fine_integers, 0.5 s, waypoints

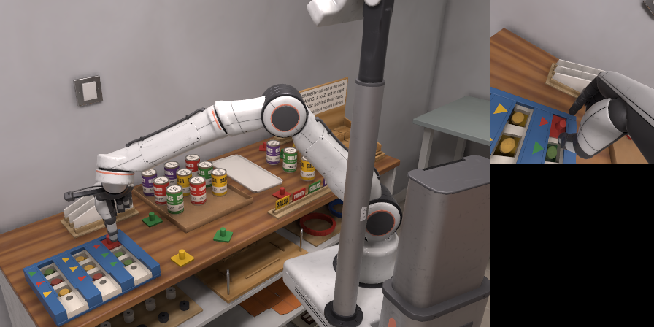R 447 596 83, 6 -2 -100, 100 2 6, 26, tips 21 33 177, 21 98 178, 9 62 96, -14 59 85, -31 56 77. Base. Camera -713 709 820, 82 -38 -44, -42 -91 0
44725,59612,8345,21645,22002,366,2573,2106,3271,17682,2143,9765,17845,949,6182,9601,-1443,5856,8533,-3111,5645,7723,0,0,0

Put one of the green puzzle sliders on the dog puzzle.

41562,43918,11399,24876,18194,418,2629,2107,3208,17680,2110,10061,17844,873,6068,10431,-1426,5710,9350,-2958,5465,8344,-7,-11,1
